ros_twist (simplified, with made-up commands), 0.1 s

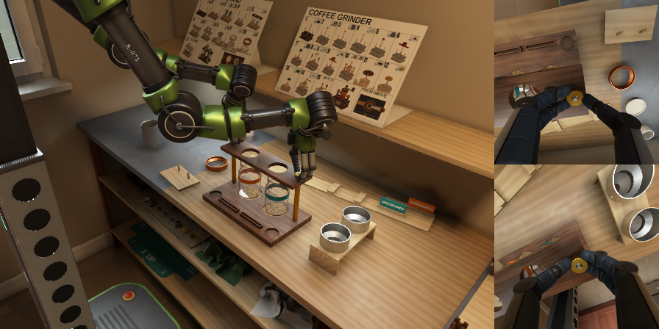R 514 -457 1020, -1 0 -100, -37 -93 0, 15, tips 0 -15 144, 12 14 145, -12 20 146. L 511 -167 1021, -1 0 -100, 26 97 0, 15, tips 0 16 144, 12 -16 146, -12 -16 146. Base. Camera -248 -1043 1623, 58 62 -52, 73 -68 0

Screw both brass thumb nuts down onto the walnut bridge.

right_twist: {linear: {x: -0.007, y: -0.006, z: 0.002}, angular: {x: 0.00, y: 0.02, z: -1.04}}
right_gripper: {position: 0.000}
right_thumb: {thumb_x: 0.000, thumb_y: 0.020, thumb_z: -0.010}
right_index: {index_x: 0.000, index_y: -0.010, index_z: -0.010}
right_middle: {middle_x: 0.000, middle_y: -0.019, middle_z: -0.010}
left_twist: {linear: {x: 0.000, y: 0.000, z: 0.000}, angular: {x: 0.06, y: 0.03, z: -1.33}}
left_gripper: {position: 0.000}
left_thumb: {thumb_x: 0.000, thumb_y: 0.000, thumb_z: 0.000}
left_index: {index_x: 0.000, index_y: 0.000, index_z: 0.000}
left_middle: {middle_x: 0.000, middle_y: 0.000, middle_z: 0.000}
cmd_vel: {linear: {x: 0.000, y: 0.000}, angular: {z: 0.00}}
